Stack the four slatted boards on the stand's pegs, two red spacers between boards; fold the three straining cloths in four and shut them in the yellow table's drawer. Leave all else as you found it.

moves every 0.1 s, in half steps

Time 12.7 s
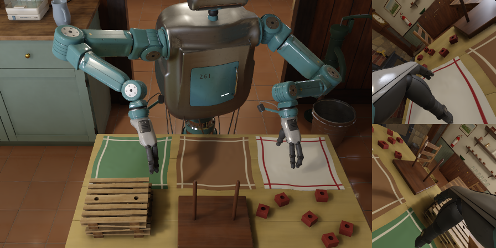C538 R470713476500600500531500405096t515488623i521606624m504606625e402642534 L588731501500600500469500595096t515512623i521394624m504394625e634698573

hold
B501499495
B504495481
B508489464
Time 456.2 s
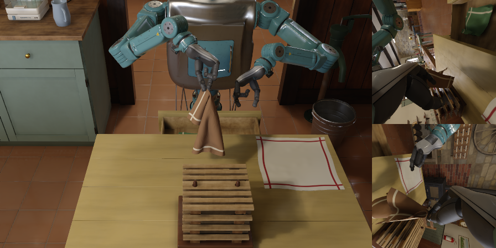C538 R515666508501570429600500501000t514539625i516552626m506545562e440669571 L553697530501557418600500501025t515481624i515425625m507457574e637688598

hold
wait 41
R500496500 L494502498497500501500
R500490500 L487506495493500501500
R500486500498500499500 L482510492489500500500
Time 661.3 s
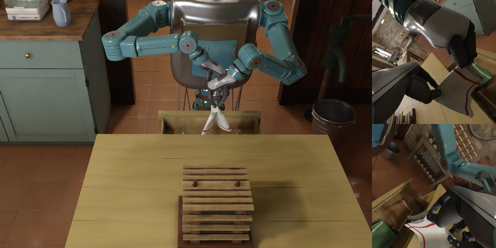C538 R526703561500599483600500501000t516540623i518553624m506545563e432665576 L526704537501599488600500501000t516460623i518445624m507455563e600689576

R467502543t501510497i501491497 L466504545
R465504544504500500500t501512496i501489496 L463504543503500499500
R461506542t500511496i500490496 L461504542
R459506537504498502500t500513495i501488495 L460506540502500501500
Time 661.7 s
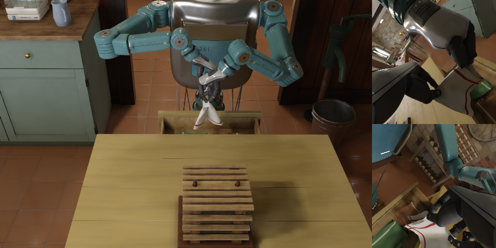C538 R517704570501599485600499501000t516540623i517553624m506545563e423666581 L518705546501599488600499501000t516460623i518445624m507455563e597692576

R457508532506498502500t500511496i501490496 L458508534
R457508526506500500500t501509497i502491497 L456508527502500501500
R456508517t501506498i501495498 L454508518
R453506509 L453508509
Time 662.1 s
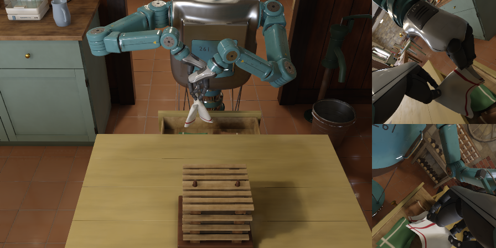C538 R508706575501599488600499501000t516540623i517554625m506545563e414667589 L508706551501599490600499501000t516460623i518445624m507455563e590693576

R449508507502500501500t500506498 L452506506
R448508505504500502500e459494546 L448506505
R449508503 L448510505
R454510502 L453512504e469488496
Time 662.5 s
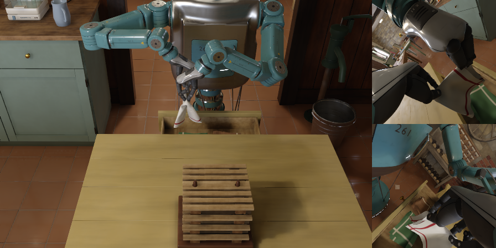C538 R497708576500599489600500501000t515540623i517554625m506545563e406667599 L497708553501599490600499501000t516460623i518445624m507455563e582692576

R461516501 L461516501e483480493
R470522500 L470520500e492482494
R477536499 L477534499e499490497
R479548498 L481548499e503496499
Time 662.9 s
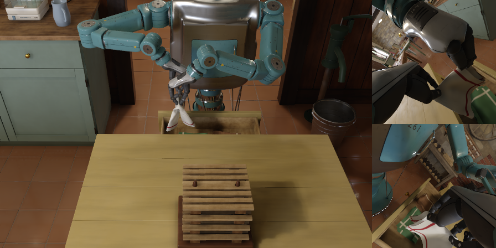C538 R490714577500599490600500502000t515540623i517554625m506545563e401668606 L491714553501599490600499501000t516460623i518445624m507455563e579689575

R481556499 L483556499e505496498
R482558501 L483558499e503492497
R480558501 L480558501e497490497
R477556499 L477556499e489488495
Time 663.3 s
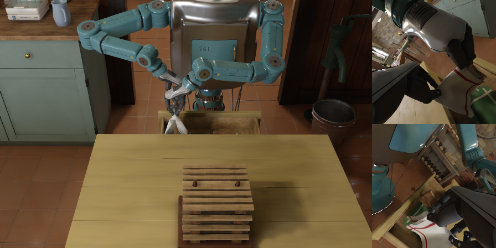C538 R486727576500599490600500501000t515540623i517554625m506545563e399671611 L486727553501599490600499501000t516460623i518445624m507455563e579687575

R474554500 L476552501e484486498
R477550499 L478550500e483488499
R487540499500500500500 L489540500e488498502
R502532501 L500532500e499510502
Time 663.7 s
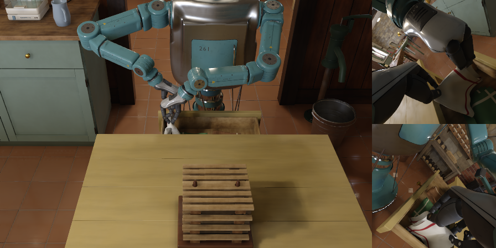C538 R482737576500599490600500501000t515540623i517554625m506545563e398674614 L483737553501599490600499501000t516460623i518445624m507455563e576685574

R514524502 L515524500
R523518501 L524520499
R528516501 L528516501
R530516501499500502500 L530516501501500503500e532522507
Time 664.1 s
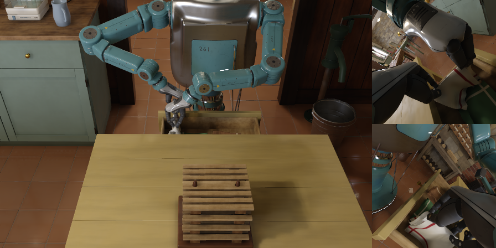C538 R487741577500599490600500502000t515540623i517554625m506545563e400677610 L488741553500599489600500501000t516460623i518445624m507455563e580688575

R530516500 L530516501
R530516500500500504500 L530518500499500502500
R528520501 L528520501499500502500
R526522500499500502500 L526522500500500504500
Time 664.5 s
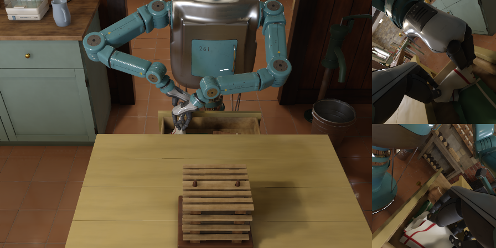C538 R494745577497599490600503502000t515540623i517554625m506545563e405681604 L494745553498599489600502501000t516460623i518445624m507455563e587692576

R525522502499500502500 L526524500
R525522502500500504500 L528524501501500503500
R526524500 L526524500501500503500
R528524501499500502500 L526524500500500504500
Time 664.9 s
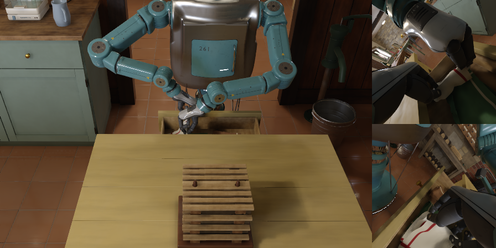C538 R499750577495599490600505502000t515540623i517554625m506545563e410686600 L500751553495599490600505501000t516460623i518445624m507455563e593695578

R527524503498500504500 L526522500
R526522500 L527522503499500502500
R526522500500500504500 L528522501498500504500
R526522500 L526522500500500504500
